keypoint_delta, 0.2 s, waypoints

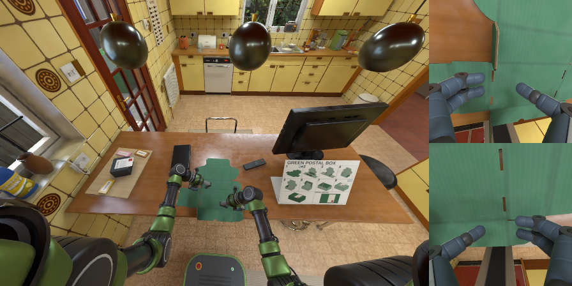R 102 895 294, -5 100 3, 100 5 -5, 45, tips 0 -32 130, 12 30 130, -12 31 132. L -81 878 409, 23 97 3, 97 -23 -6, 46, tips 0 32 129, 12 -31 131, -12 -31 130. Base. Camera 927, 0 74 68, 100 0 0

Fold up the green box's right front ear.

R541501478489497493498501493t500499499i500502500m500500499 L540517453471515500459497499t500500500i500500500m500500500 B500500500
